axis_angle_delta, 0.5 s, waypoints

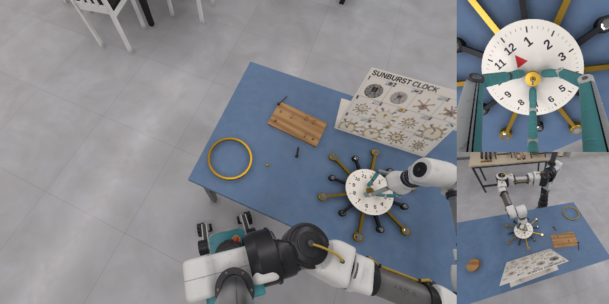R 164 -649 857, 0 0 -100, -97 23 0, 35, tips 0 -24 199, 21 12 199, -21 12 200. Base. Camera 134 -24 1754, 35 -7 -93, -22 -98 -1

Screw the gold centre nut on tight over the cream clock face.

position: 0.0 0.0 0.0; rotation: 0.00 0.00 1.00 64.0; gripper: 3.5; thumb: 0.0 0.0 0.0; index: 0.0 0.0 0.0; middle: 0.0 0.0 0.0
base: 0.0 0.0 0.0
